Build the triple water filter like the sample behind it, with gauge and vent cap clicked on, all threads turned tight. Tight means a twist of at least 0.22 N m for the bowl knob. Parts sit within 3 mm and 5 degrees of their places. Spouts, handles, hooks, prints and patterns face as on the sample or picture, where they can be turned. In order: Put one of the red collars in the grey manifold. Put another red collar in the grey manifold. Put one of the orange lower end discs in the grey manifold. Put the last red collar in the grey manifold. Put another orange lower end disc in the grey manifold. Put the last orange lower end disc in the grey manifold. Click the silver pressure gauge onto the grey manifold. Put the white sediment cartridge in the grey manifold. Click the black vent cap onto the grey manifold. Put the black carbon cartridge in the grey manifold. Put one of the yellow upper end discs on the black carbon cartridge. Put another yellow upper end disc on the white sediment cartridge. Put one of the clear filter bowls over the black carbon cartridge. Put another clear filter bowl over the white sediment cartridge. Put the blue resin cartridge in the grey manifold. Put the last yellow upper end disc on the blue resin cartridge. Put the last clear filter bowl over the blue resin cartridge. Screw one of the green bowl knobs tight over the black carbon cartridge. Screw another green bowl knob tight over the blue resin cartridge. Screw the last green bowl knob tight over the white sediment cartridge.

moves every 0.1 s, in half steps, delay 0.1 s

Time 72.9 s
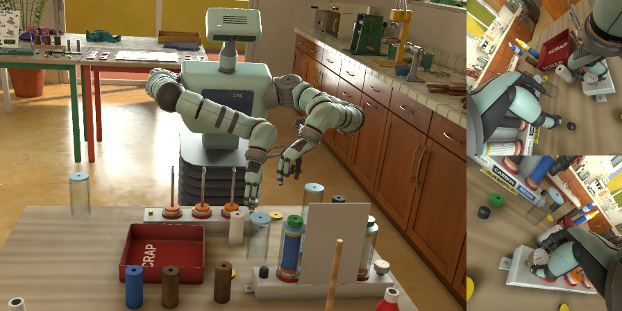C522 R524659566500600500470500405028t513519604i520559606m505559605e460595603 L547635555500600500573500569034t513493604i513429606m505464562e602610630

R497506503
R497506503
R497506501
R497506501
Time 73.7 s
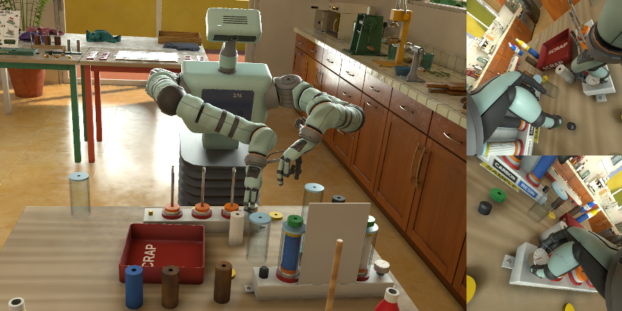C522 R524663566500600500470500405028t513518604i520559606m505559605e461597603 L547635555500600500573500569034t513493604i513429606m505464562e602610630

R497504503
R497498501
R497496501
hold
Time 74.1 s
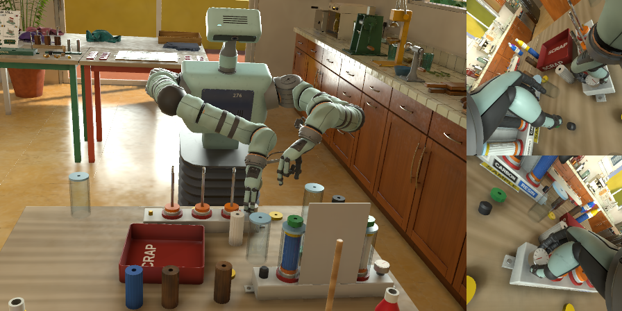C522 R524663566500600500470500405028t513519604i520559606m505559605e461597603 L547635555500600500573500569034t513493604i513429606m505464562e602610630

hold
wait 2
R497502503
R497506503t503532487i498483494m500485494
R497510503t503534486i498482494
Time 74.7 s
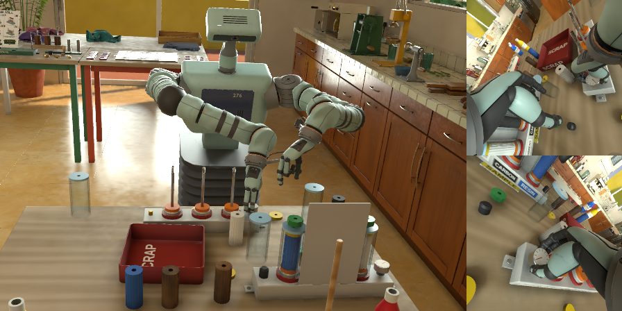C522 R524663566500600499470499405027t513519604i520559606m505559605e461597603 L547635555500600500573500569034t513493604i513429606m505464562e602610630

R497514503
R497518501m499484493
R497522501
R497524501
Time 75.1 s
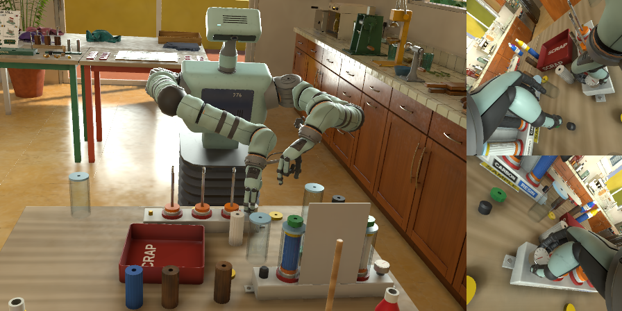C522 R524664566500600499469499405027t512519604i521559605m505559605e461598603 L547634556500600500573500569034t513493604i513429606m505464562e602610629

R496526500
R495526502
R495522502
R495514502
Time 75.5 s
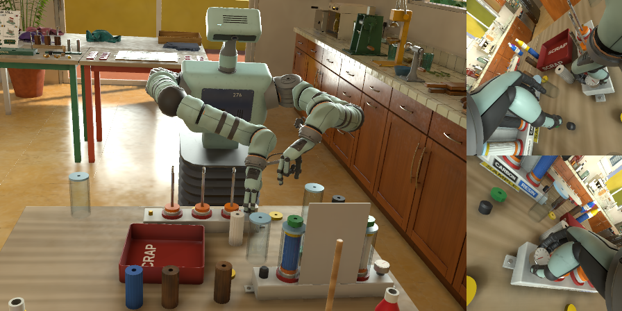C522 R524664566500600499470499405027t512519604i521558605m505558604e461598603 L547635555500600500573500569034t513493604i513429606m505464562e602610629

R495504502
R497498503
R497494503
hold
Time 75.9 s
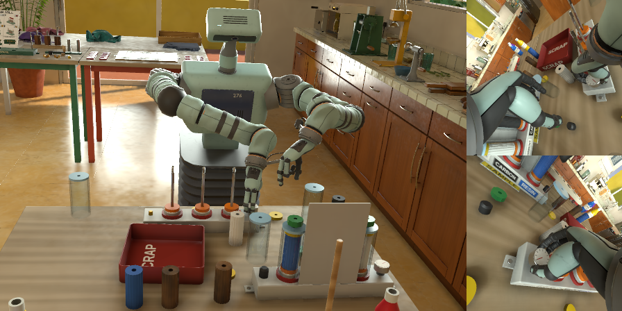C522 R524664566500600500470500405027t512519604i521558605m504558604e461597603 L547635555500600500573500569034t513493604i513429606m505464562e602610629

hold
Rt504535485
hold
Rt503527491i498487496m500488496
Rt501509498i499495499m500496499
Rt500499500i500501500m500501500
Rt500499500i500501500
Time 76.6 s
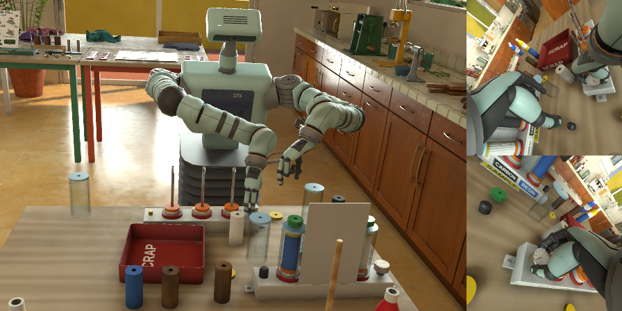C522 R524664566500600499470499405028t513518604i521559605m505559605e461597603 L547635555500600500573500569034t513493604i513429606m505464562e602610630

Rt500498500i500502500m500502500
Rt500498500i500502500m500502500
Rt500494500i500505500m500506500
Rt500490500i499510500m500511500
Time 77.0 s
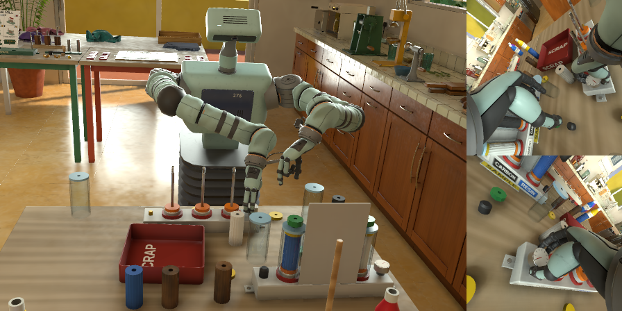C522 R524663566500600500470500405035t512514604i521563605m505562605e461597603 L547635555500600500573500569034t513493604i513429606m505464562e602610630

Rt500493500i499508500m500508500
hold
Rm501501500
hold
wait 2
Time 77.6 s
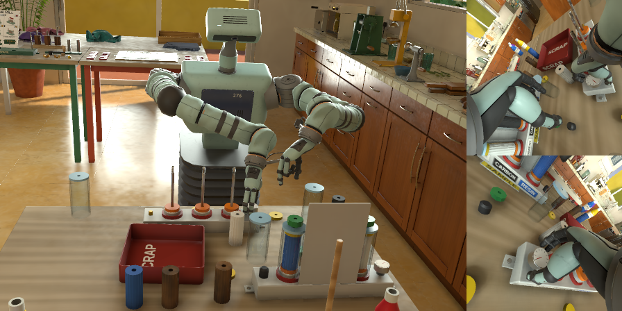C522 R524664566500600500470500405050t512508604i520570605m506570605e461597603 L547635555500600500573500569034t513493604i513429606m505464562e602610630

Rt500501500
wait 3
R497492503
R497472503
R495448502499500497500t500503500i500497500m500497500
R489426500497496490500t500506500i500495500m500495500
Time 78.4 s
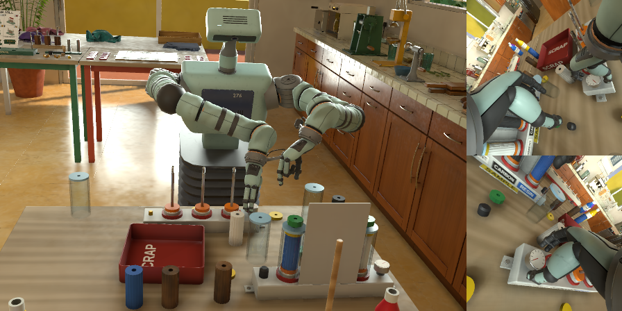C522 R524658566501600499470499405049t512508604i520570605m506570605e459594603 L547635555500600500573500569034t513493604i513429606m505464562e602610630

R479410499496494483500
R463406497495494479500t500505500i500496500m500496500
R451408494495494479500t501508499i500496499m500496499
R441416491495494479500t500501500i500498500m500498500
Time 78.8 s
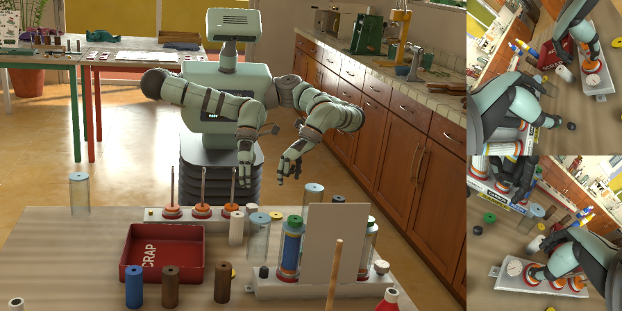C522 R517638564516599496474500403036t513515604i520564605m506564605e443584603 L547635555500600500573500569034t513493604i513429606m505464562e602610630

R432424487495494479500t500507499i500496499m500496499 L496496500
R424432486494494481500t500498501i500500501m500500501 L477496493
R418440486494494481500 L452496486
R412448484497494480500 L427504477
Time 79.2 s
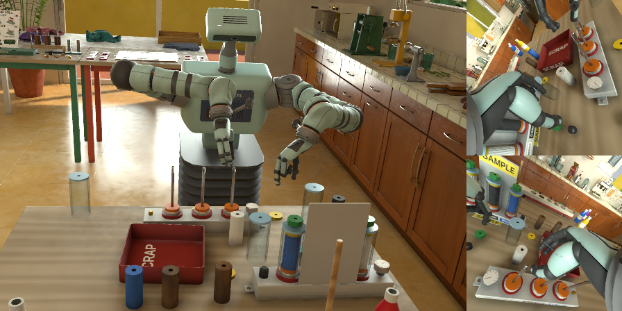C522 R502623561531595493479499402033t513517605i520563606m506563605e420581608 L542634553500600500573500569034t513493604i513429606m505464562e598610627

R408458483497494480500t500498500i500501500 L413514470
R408472483497494480500 L408522468
R416488484496496482500 L411530471
R442506489497496486500 L422542475
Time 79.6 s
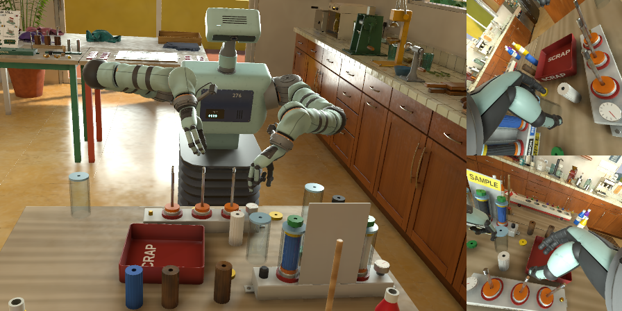C522 R482617556546588492483500401036t513515605i520564606m506563605e399585617 L522640545500600501573499569034t513493604i513429606m505464562e581611619

R472516496499498491500 L437550479
R491512501 L464548489
R499502502500500500500 L488538498
L501518503
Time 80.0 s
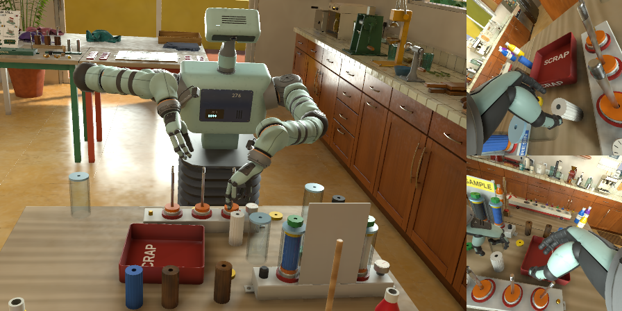C522 R478620555550586492484500401036t513515605i520564606m506563605e395588620 L513650542500600501573499569034t513493604i513429606m505464562e571615617

L503502503
hold
R501498503
hold
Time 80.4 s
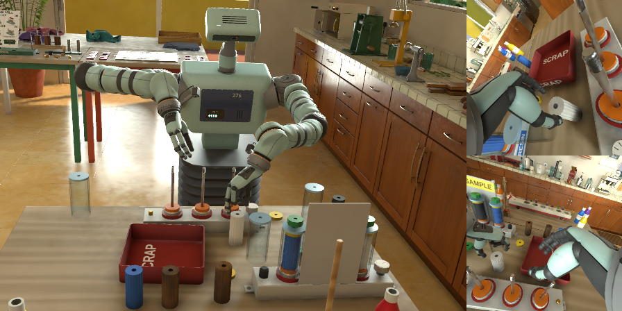C522 R478620555550587492484500401036t513515605i520564606m506563605e395588620 L513651542500600500573500569034t513493604i513429606m505464562e571616617

hold
R505498504
R507498503
L503496503
hold
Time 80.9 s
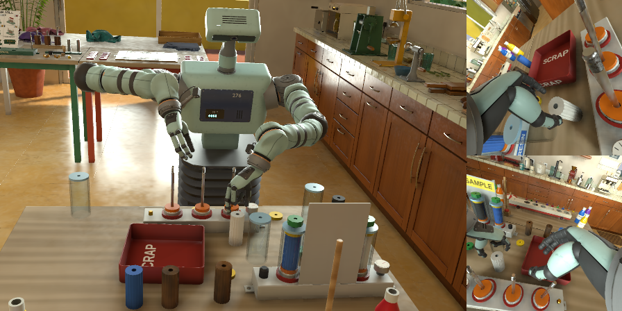C522 R479620555550587492484500401036t513515605i520564606m506563605e396588620 L513651542500600500573500569034t513493604i513429606m505464562e571616617

L502498505
hold
Li500499500
L501496503t500503500i501496500m500500506
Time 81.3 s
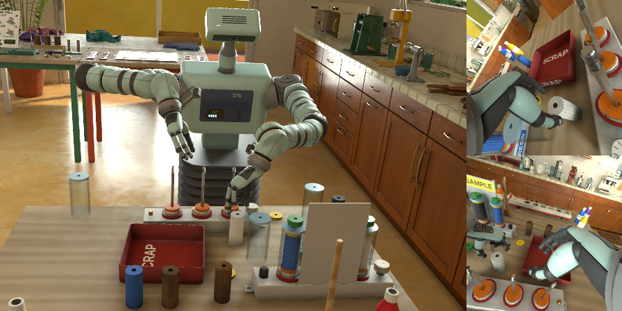C522 R479620555550587492484500401036t513515605i520564606m506563605e396588620 L514651542500600500573500569034t513493604i513429606m505464562e571616618

Lt500509501i503491501m499493524
Lt500514500i505485499m499470539
Lt500514498i505486498m500450535
Li502491498m501454520
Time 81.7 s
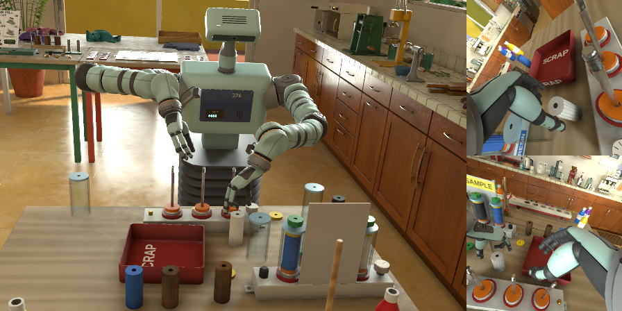C522 R479620555550587492484500401036t513515605i520564606m506563605e396588620 L513651542500600500573500569066t513506605i517415605m504440601e571616617

Li503496499m501474504
Lm501488500
hold
Lt500501500m500497500
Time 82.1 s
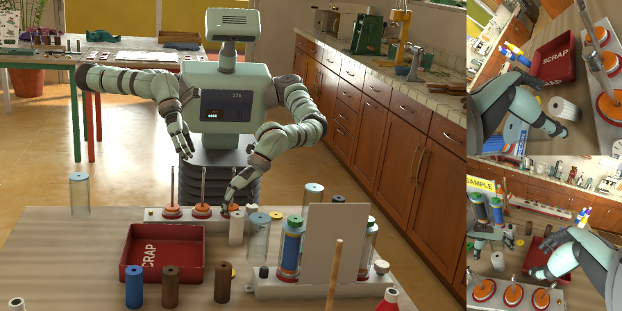C522 R479620555550587492484500401036t513515605i520564606m506563605e396588620 L513651542500600500573500569081t513510603i520411604m506411605e571616617

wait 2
L500502504t500494502i500502501m500502500
L500508504t500487502i500507501m500507500
L501510503t500484501i500511501m500512500
L501510503i500512500m500512500
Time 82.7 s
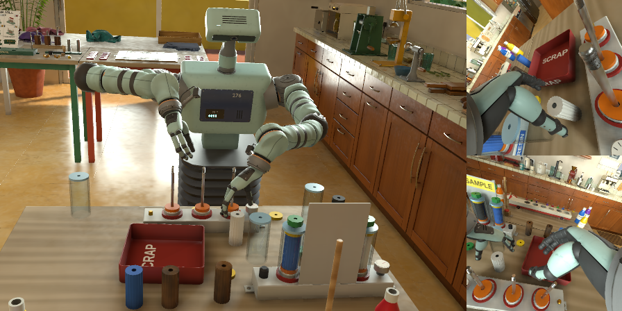C522 R479620555549587492484500401036t513515605i520564606m506563605e396588620 L513653542500600500573500569070t513500605i520418606m505417605e571617618

L500510504t500496500i500511500m500511500
L502510505t500495500i500504500m500504500
L503510503t500498500
L501510503t500496500i500504500m500505500
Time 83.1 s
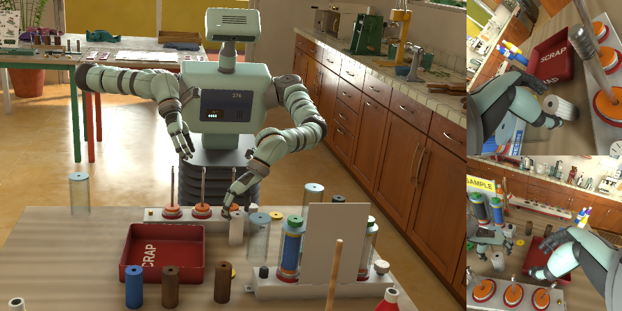C522 R479620555550587492484500401036t513515605i520564606m506563605e396588620 L513656542500600500573500569055t513494605i520427606m505426605e571619618

L501510503t500496500
L503510503m500505500
Lt500496500i500505500m500505500
L500498504t500496500i500505500m500505500
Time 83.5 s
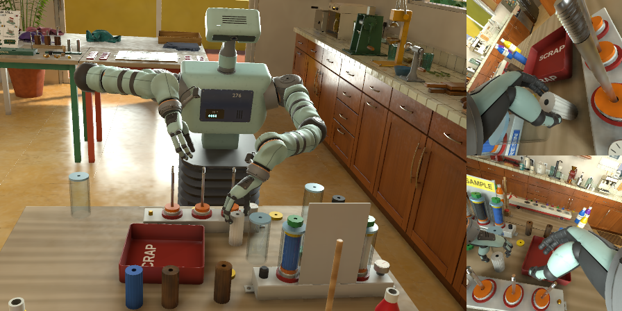C522 R479620555550587492484500401036t513515605i520564606m506563605e396588620 L514659542500600500573500569047t513490605i520431605m505431605e571620618

Lt500496500i500505500m500505500
Lt500496500i500505500m500505500
Lt500496500i500505500m500505500
Lt500496500i500506500m500505500
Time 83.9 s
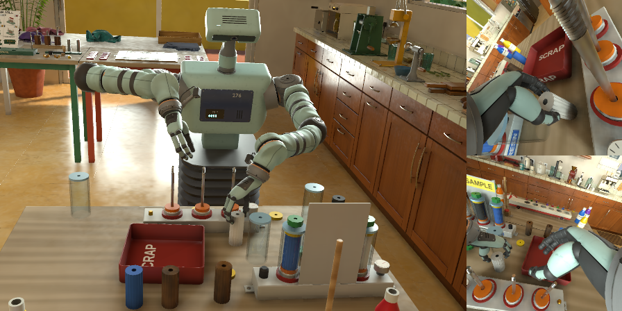C522 R479620555550587492484500401036t513515605i520564606m506563605e396588620 L513659542500600500573500569036t513485605i520437606m505437605e571620618

Lt500496500i500506500m500505500
Lt500500499i500501500m500503500
Lt501490498i499504499m500504499
L501494503t502480495i499508498m500507497
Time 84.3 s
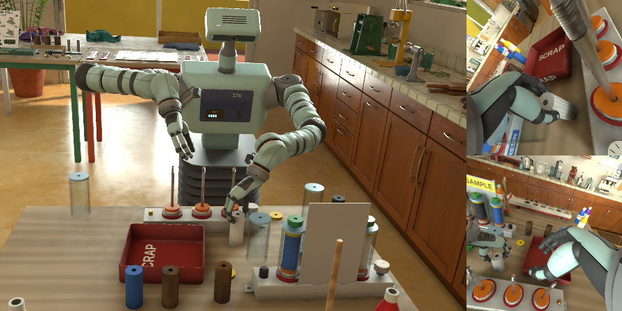C522 R479620555550587492484500401036t513515605i520564606m506563605e396588620 L513659542500600500573500569033t513485605i520440606m505440606e571620618

L501472503t502473493i499512497m500510496
L500446504t502475493m500511496
L500422511i498513497m499513496
L501406515i498513496m499513495
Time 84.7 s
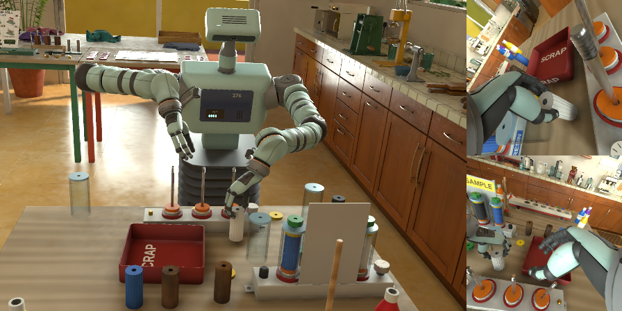C522 R479620555550587492484500401036t513515605i520564606m506563605e396588620 L513649542500600500573500569029t513482604i521441606m505440605e572615617

L500400522
L498400527e509444499
L496402535
L496404539
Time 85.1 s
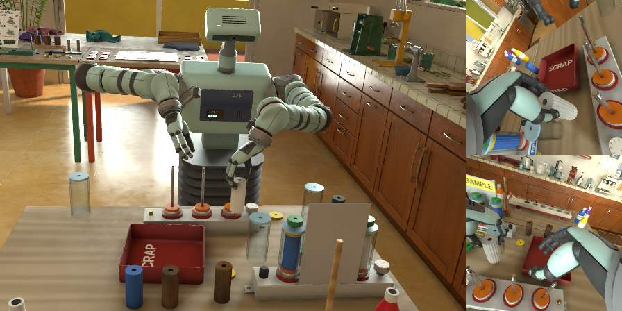C522 R479620555550587492484500401036t513515605i520564606m506563605e396588620 L513630547500600500573500569029t513482605i520441605m505441605e575603617

L496406545
L493412553t501475492i498512497
L492430561
L492454561
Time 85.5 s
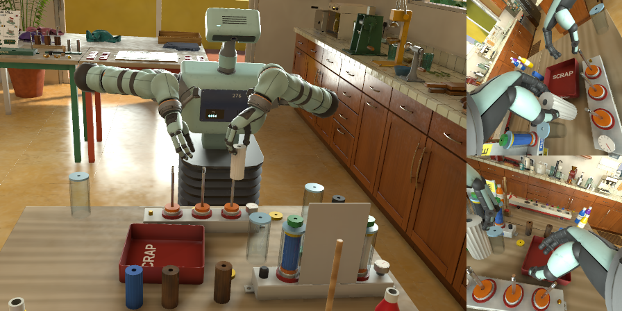C522 R479620555550587492484500401036t513515605i520564606m506563605e396588620 L511610557500600499573500569029t513482605i520441605m505441605e579593619

L496490539
L500518517
L500518504
L502506501
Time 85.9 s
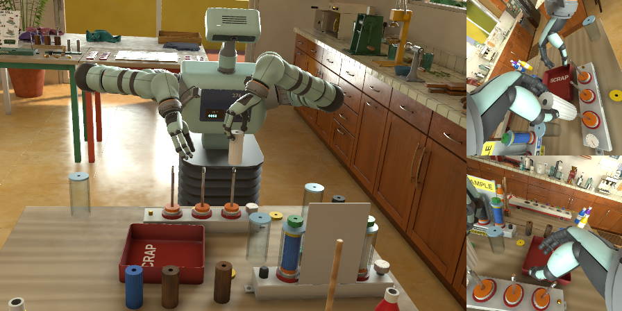C522 R479620555550587492484500401036t513515605i520564606m506563605e396588620 L510610564500600500573500569029t513482604i520441605m505441605e581593620

hold
hold
hold
hold
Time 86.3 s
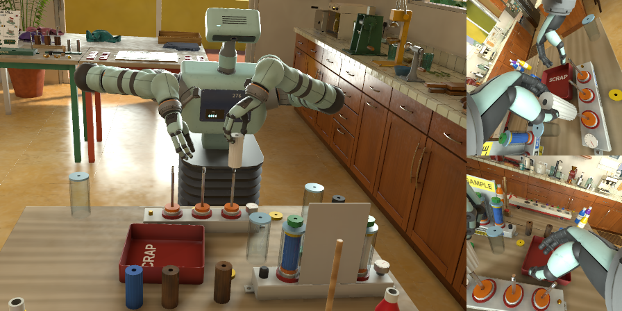C522 R479620555550587492484500401036t513515605i520564606m506563605e396588620 L510610564500600500573500569029t513482604i520441605m505441605e582593620

L500498504
L500500506
L500502506
L500506504
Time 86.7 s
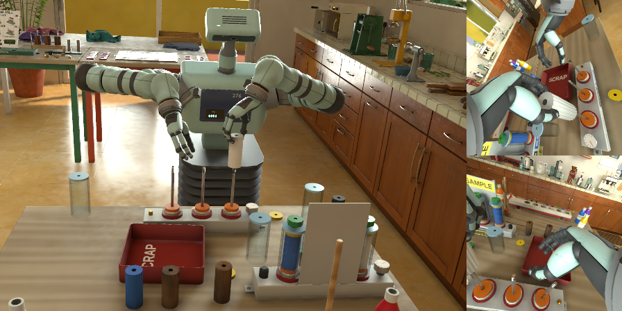C522 R479620555549587492484500401036t513515605i520564606m506563605e396588620 L509611564500600500573500569029t513482604i520441605m505441605e582594620

L501508503
L501508503
L501504503
L501500503
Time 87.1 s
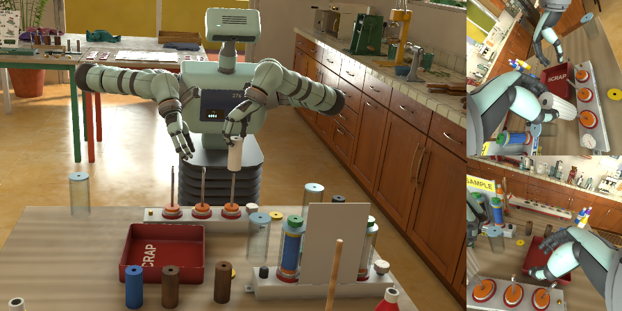C522 R479620555549587492484500401036t513515605i520564606m506563605e396588620 L509613564500600500573500569029t513482604i520441605m505441605e582595620

hold
hold
L503516503
L503538503t500475492
L501554503
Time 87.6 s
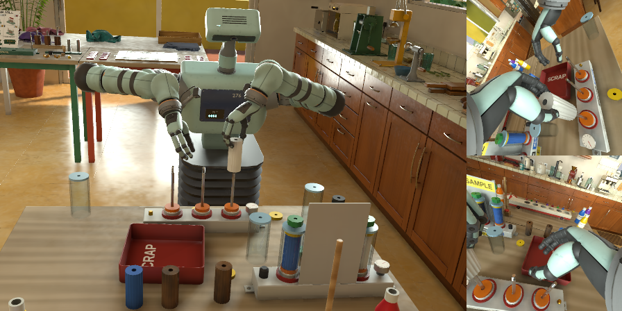C522 R479620555550587492484500401036t513515605i520564606m506563605e396588620 L509616564500600500573500569029t513482604i520441605m505441605e583598620

L501564503
L501568503
L501566503
L503558503
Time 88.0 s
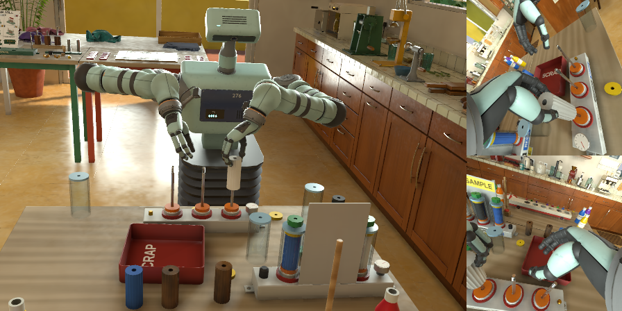C522 R479620555549587492484500401036t513515605i520564606m506563605e396588620 L509631564500600500573500569029t512482604i520441605m505441605e585607620

L503548503
L501534503
L501520503t501481495i499509498m500509497
L500508504t500494499i500503499m500503499
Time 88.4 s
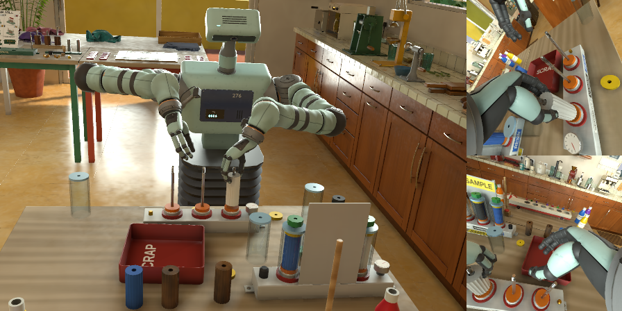C522 R479620555549587492484500401036t513515605i520564606m506563605e396588620 L509641564500600500573500569029t512482604i520441605m505441605e586613621

Lt500501500i500499500m500499500
L501496503t500501500i500499500m500499500
Lt500501500i500498500m500498500
Lt500502500i500498500m500498500
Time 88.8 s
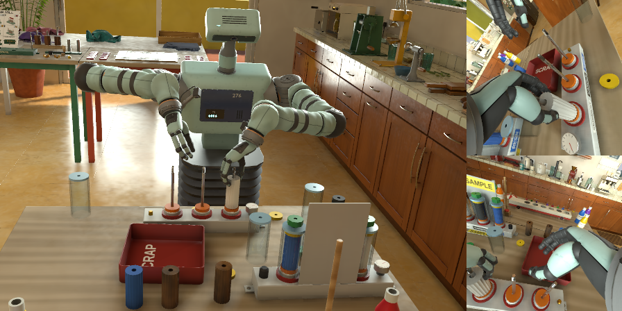C522 R479620555549587492484500401036t513515605i520564606m506563605e396588620 L509642564500600500573500569033t512484605i521440605m505439605e586613621

Lt500505500i499494500m500494500
Lt501510500i499490500m500490500
Lt501508500m500492500
Lt501505500
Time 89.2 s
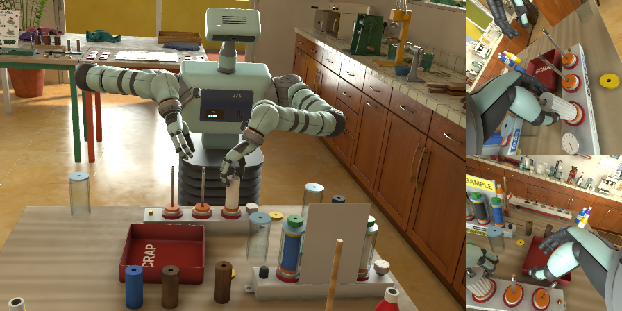C522 R479620555549587492484500401036t513515605i520564606m506563605e396588620 L509642564500600500573500569047t512491605i520432605m505431605e586613621

Lm501498500
hold
hold
Lt500499500
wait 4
L501494503
L501474503
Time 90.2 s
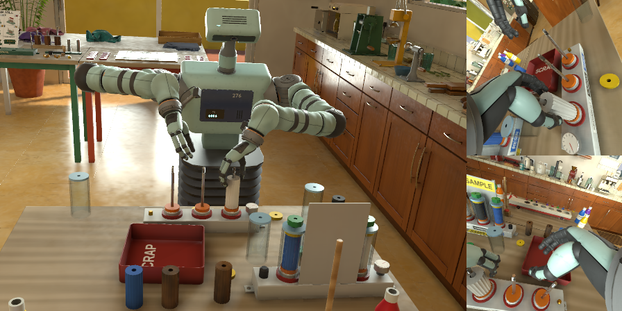C522 R479620555549587492484500401036t513515605i520564606m506563605e396588620 L509642564500600500573500569052t513493605i520429605m506428605e586613621

L506450502
L528438506500492500500
R505496504 L554438510500486500500
R525498503 L580458515500484500500
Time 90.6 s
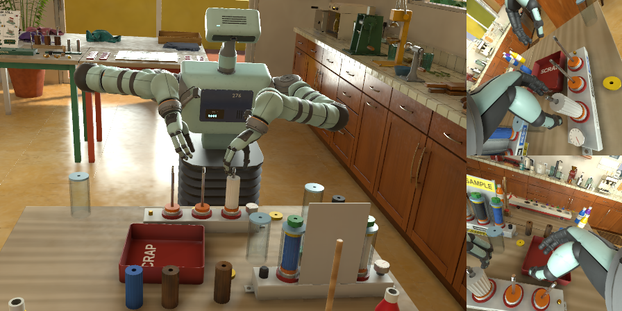C522 R479620555550586492484500401036t513515605i520564606m506563605e396588619 L515630565500600500569500573052t513493605i520429605m506428605e590605623

R548502499 L596480517500484500500
R576514492 L601496516500484500500
R596528489 L601504514502484501500
R602534489e585514451 L599510514502484501500
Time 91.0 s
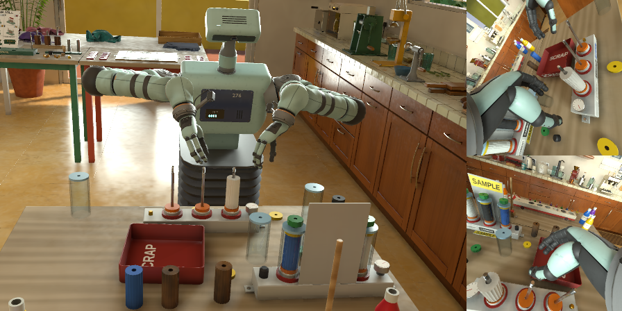C522 R494624554549587493484500401036t513515605i520564606m506563605e408590611 L537629569500600500559500581052t513493605i520429605m506428605e606604632

R600536490 L597514515501482498500
R600538490 L596516517501482498500
R598542490 L596520517500484500500
R597546492 L594524516500484500500
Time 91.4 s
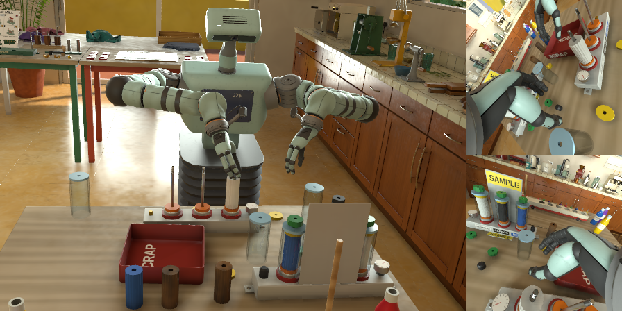C522 R517633551549587493484500401036t513515605i520564606m506563605e428594603 L559633572500600500548501588052t513493605i520429605m506428605e619605646

R595548491 L592528515501484498500
R593552490 L591530515501484498500
R592554489 L587534513500484500500
R587558490 L579540512500484500500
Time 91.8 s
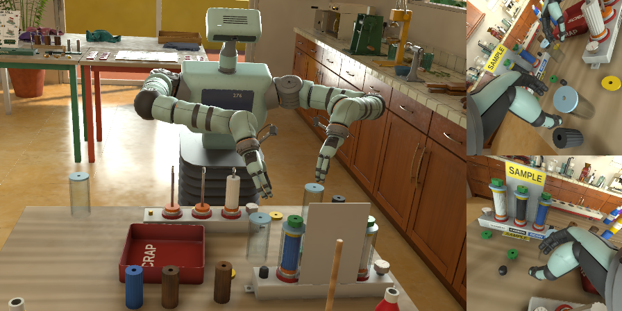C522 R538645549549587493484501401036t513515605i520564606m506563605e450603601 L580641575500600500537500593052t513493605i520429605m506428605e627606659

R580564492e599544516 L566544512501484498500
R567572493e590546523 L540540508501490498500
R551574494e579550528 L516532504500496500500
R529562496e555542525 L501518503500498500500
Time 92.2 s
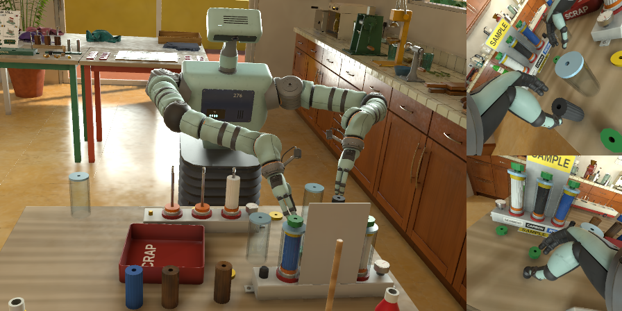C522 R554661547549587493484500401036t513515605i520564606m506563605e469612606 L590650577500600500529500596052t513493605i520429605m506428605e630608665

R509546499
R499522502
hold
hold
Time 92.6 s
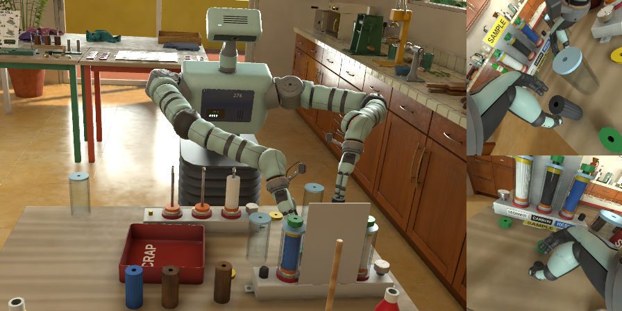C522 R556668546549587492484500401036t513515605i520564606m506563605e472616607 L590651577500600500529500596052t513493605i520429605m506428605e630608665

hold
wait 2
R492496504 L494496500
R490496503
L495496502
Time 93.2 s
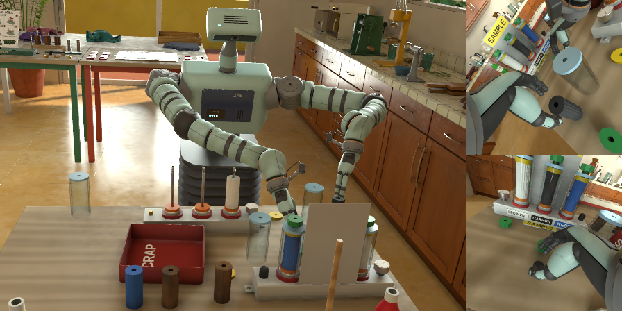C522 R556668546549587492484500401036t513515605i520564606m506563605e471616607 L589651576500600500529500596052t513493605i520429605m506428605e630609665

hold
hold
hold
Rt500499500i500501500m500499499
Rt500493501i499508501m499490494
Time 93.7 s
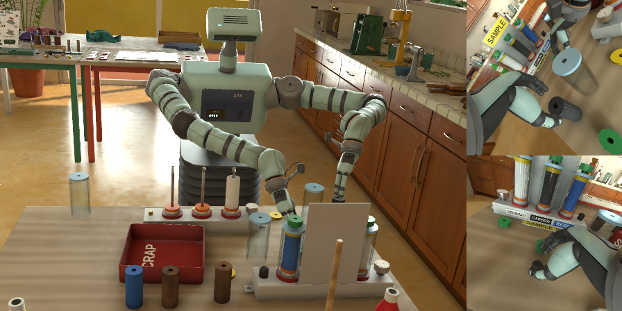C522 R555668546549587492484500401036t513515605i520564606m506563605e471616607 L589651577500600500529500596052t513493605i520429605m506428605e630609665

Rt500484501i496517501m499479481
Rt500478499i496521499m499475465
Rt500481498i495517497m500484468
Ri496509497m500494477
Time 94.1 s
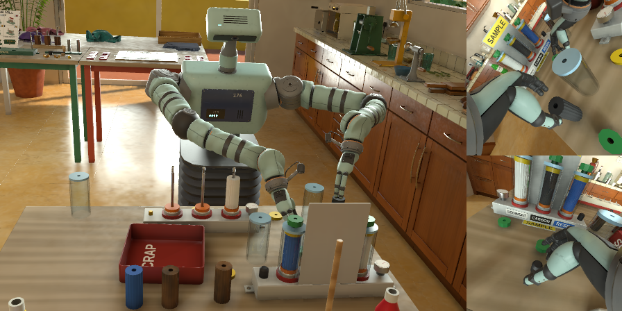C522 R555668546549587492484500401054t513494605i516585605m504537573e471616607 L589651577500600500529500596052t513493605i520429605m506428605e630609665

Rm501499490
Ri498501499
Rm500500498
hold
Rm500500499
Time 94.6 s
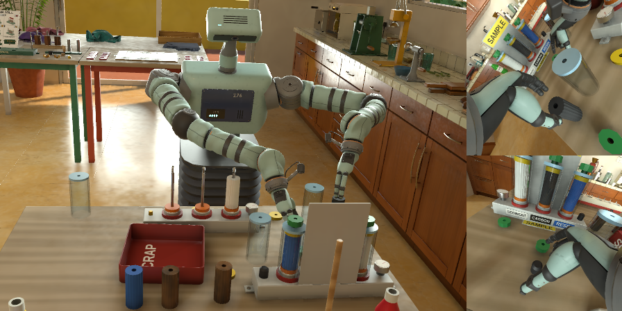C522 R555668546549587492484500401060t513489603i513589604m505536563e471616607 L589651577500600500529500596052t513493605i520429605m506428605e630609665

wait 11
R499502504t500507501i500492502
R499508504t500513501i500486502
R497510503t500516501i500483501
R497508503t500513500i500487500
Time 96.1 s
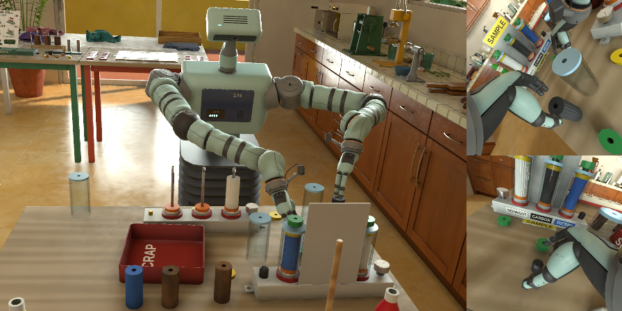C522 R555670546549587492484500401043t513501604i513576605m505536563e472618608 L589651577500600500529500596052t513493605i520429605m506428605e630609665

R499508502t500512500i500489500
R499510502t500504500i500497500
R497512503t501512499i501489499m500500498
R496510505t500504500i500496500m501500500
